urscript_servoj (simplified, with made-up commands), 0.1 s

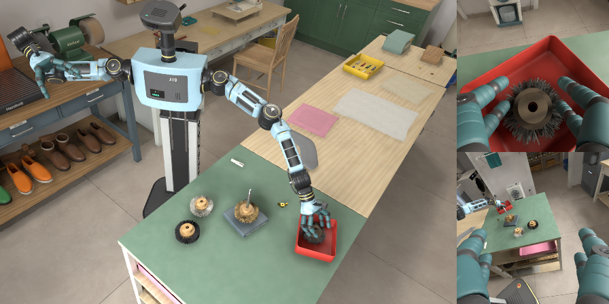R joints 48 78 2 105 -51 84 -97, 416 -286 505, 44 78 -44, 78 -58 -25, 112, tips 19 -66 131, 19 66 131, -19 66 131, -19 -66 131. L joints 61 66 -78 43 -113 34 -53, 548 727 62, 47 48 -74, 71 -70 0, 61, tips 19 39 132, 19 -38 131, -19 -40 131, -19 40 131. Torso joints 753. Base. Camera 1349 393 1158, -73 -5 -68, -13 99 7
right: servoj([0.8368, 1.3583, 0.0428, 1.8270, -0.8882, 1.4739, -1.6928])
right: rq_move(0)
right: set_thumb([0.019, -0.066, 0.131])
right: set_index([0.019, 0.066, 0.131])
right: set_middle([-0.019, 0.066, 0.131])
right: set_ring([-0.019, -0.066, 0.131])
left: servoj([1.0664, 1.1539, -1.3581, 0.7563, -1.9668, 0.6010, -0.9185])
left: rq_move(117)
left: set_thumb([0.019, 0.039, 0.132])
left: set_index([0.019, -0.038, 0.131])
left: set_middle([-0.019, -0.040, 0.131])
left: set_ring([-0.019, 0.040, 0.131])
set_torso([0.753])
set_base([0.000, 0.000, 0.0000])

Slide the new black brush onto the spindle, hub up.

right: servoj([0.8353, 1.3586, 0.0445, 1.8274, -0.8878, 1.4739, -1.6929])
left: servoj([1.0773, 1.1835, -1.3528, 0.8001, -1.9676, 0.6151, -0.9179])
left: rq_move(114)
left: set_index([0.019, -0.039, 0.131])
left: set_ring([-0.019, 0.039, 0.131])
